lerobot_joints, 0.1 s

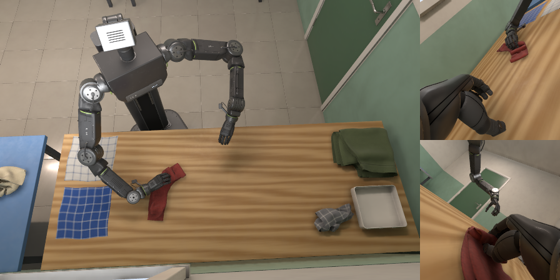R joints 36 37 -59 60 146 -70 -114, 473 -119 800, -1 70 -71, -1 71 70, 0, tips 14 38 102, 18 51 105, 4 50 105, -11 46 103, -23 47 92. L joints 35 69 -49 109 91 -43 -30, 475 240 902, 8 -12 -99, -57 81 -14, 52, tips 12 -7 105, 18 -71 105, 3 -72 105, -11 -72 102, -23 -72 92. Torso joints 739. Base. Camera 909 -119 2217, -32 20 -92, 54 84 0
{"right_j1.pos": 36.1, "right_j2.pos": 36.6, "right_j3.pos": -59.2, "right_j4.pos": 59.8, "right_j5.pos": 146.3, "right_j6.pos": -70.1, "right_j7.pos": -114.1, "right_grip.pos": 0, "right_thumb_x.pos": 13.7, "right_thumb_y.pos": 38.1, "right_thumb_z.pos": 101.7, "right_index_x.pos": 17.7, "right_index_y.pos": 50.8, "right_index_z.pos": 105.0, "right_middle_x.pos": 3.6, "right_middle_y.pos": 50.4, "right_middle_z.pos": 104.5, "right_ring_x.pos": -10.7, "right_ring_y.pos": 46.3, "right_ring_z.pos": 102.5, "right_little_x.pos": -23.3, "right_little_y.pos": 47.5, "right_little_z.pos": 91.7, "left_j1.pos": 34.8, "left_j2.pos": 68.8, "left_j3.pos": -48.9, "left_j4.pos": 109.4, "left_j5.pos": 90.7, "left_j6.pos": -43.4, "left_j7.pos": -30.2, "left_grip.pos": 64, "left_thumb_x.pos": 12.5, "left_thumb_y.pos": -7.0, "left_thumb_z.pos": 104.6, "left_index_x.pos": 17.9, "left_index_y.pos": -71.4, "left_index_z.pos": 105.1, "left_middle_x.pos": 3.3, "left_middle_y.pos": -71.7, "left_middle_z.pos": 104.9, "left_ring_x.pos": -10.9, "left_ring_y.pos": -71.7, "left_ring_z.pos": 102.1, "left_little_x.pos": -22.6, "left_little_y.pos": -72.4, "left_little_z.pos": 92.4, "t1.pos": 738.8, "forward.pos": 0.0, "left.pos": 0.0, "turn_left.pos": 0.0}

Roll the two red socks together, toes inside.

{"right_j1.pos": 36.8, "right_j2.pos": 38.5, "right_j3.pos": -60.5, "right_j4.pos": 63.5, "right_j5.pos": 144.0, "right_j6.pos": -66.8, "right_j7.pos": -111.3, "right_grip.pos": 0, "right_thumb_x.pos": 14.5, "right_thumb_y.pos": 43.7, "right_thumb_z.pos": 99.7, "right_index_x.pos": 17.2, "right_index_y.pos": 43.4, "right_index_z.pos": 102.5, "right_middle_x.pos": 3.7, "right_middle_y.pos": 47.6, "right_middle_z.pos": 103.3, "right_ring_x.pos": -10.8, "right_ring_y.pos": 46.2, "right_ring_z.pos": 102.5, "right_little_x.pos": -23.3, "right_little_y.pos": 47.4, "right_little_z.pos": 91.7, "left_j1.pos": 34.8, "left_j2.pos": 68.8, "left_j3.pos": -48.9, "left_j4.pos": 109.4, "left_j5.pos": 90.7, "left_j6.pos": -43.3, "left_j7.pos": -30.2, "left_grip.pos": 65, "left_thumb_x.pos": 12.5, "left_thumb_y.pos": -7.2, "left_thumb_z.pos": 104.6, "left_index_x.pos": 17.9, "left_index_y.pos": -71.2, "left_index_z.pos": 105.1, "left_middle_x.pos": 3.3, "left_middle_y.pos": -71.9, "left_middle_z.pos": 105.0, "left_ring_x.pos": -10.9, "left_ring_y.pos": -71.5, "left_ring_z.pos": 102.1, "left_little_x.pos": -23.3, "left_little_y.pos": -75.3, "left_little_z.pos": 91.0, "t1.pos": 738.8, "forward.pos": 0.0, "left.pos": -0.1, "turn_left.pos": 0.0}
